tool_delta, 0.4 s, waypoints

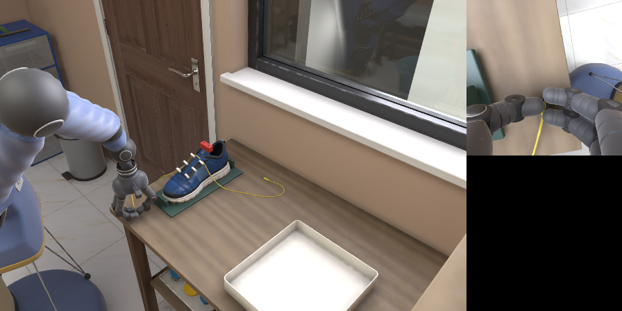R -340 946 973, 0 100 0, -88 0 -48, 0, tips 0 -12 158, 15 8 160, -15 9 160. Base. Camera 961, -1 59 81, 100 2 0

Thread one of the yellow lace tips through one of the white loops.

R579482509501500478500t500512491i500493497m500491495 B500500500
